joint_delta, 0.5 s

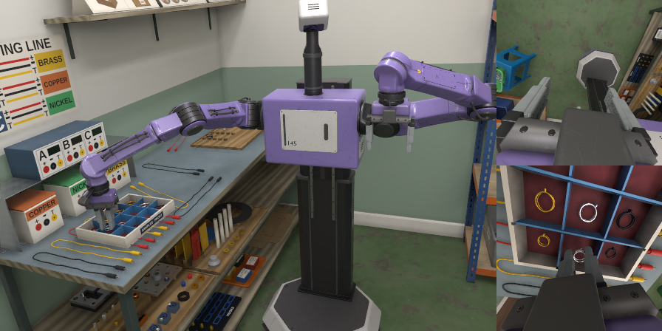R joints 106 13 -52 56 74 -80 126, 539 -584 49, 0 0 -100, -36 93 0, 20. L joints 152 77 66 130 0 -141 111, 317 280 302, 0 0 -100, 0 -100 0, 94. Torso joints 711. Base. Camera 1465 371 714, -85 -38 -37, -38 92 -8

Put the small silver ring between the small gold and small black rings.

R468511516486500529490480 B500500500
